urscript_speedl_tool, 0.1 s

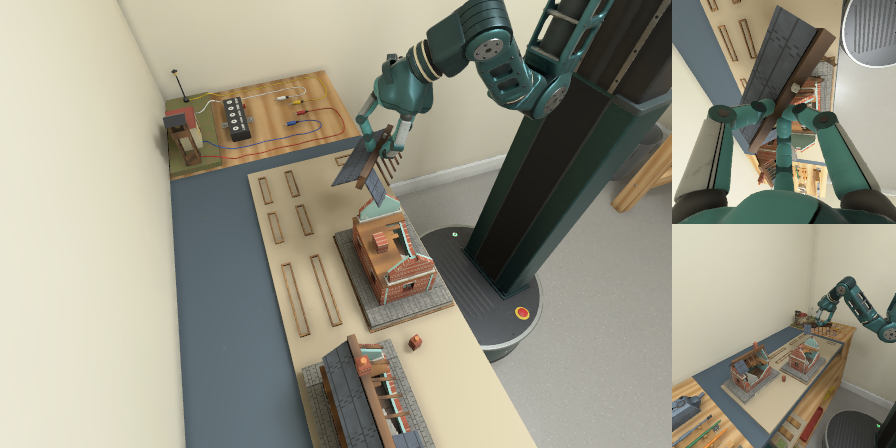R 69 454 511, -24 96 -11, 90 18 -39, 6, tips 0 -21 152, 4 3 151, -8 4 147. Base. Camera 705, -3 80 60, 100 4 0

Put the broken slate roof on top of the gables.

speedl(in_tool([-0.120, 0.087, 0.024, -0.28, 0.05, -0.87]), a=5)
rq_move(255)
set_thumb([0.000, 0.000, 0.000])
set_index([0.000, 0.000, 0.000])
set_middle([0.000, 0.000, 0.000])
set_base([0.000, 0.000, 0.00])
